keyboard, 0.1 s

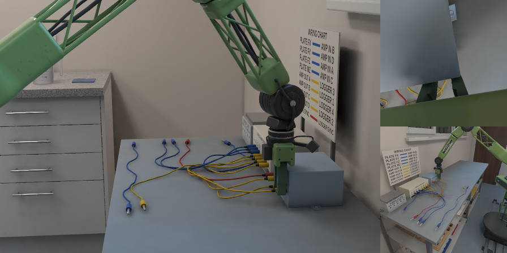R 222 507 1459, 0 100 0, 7 0 -100, 24. Base. Camera 538, 0 22 98, 100 1 0

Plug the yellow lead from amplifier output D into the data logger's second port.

> a3 r6
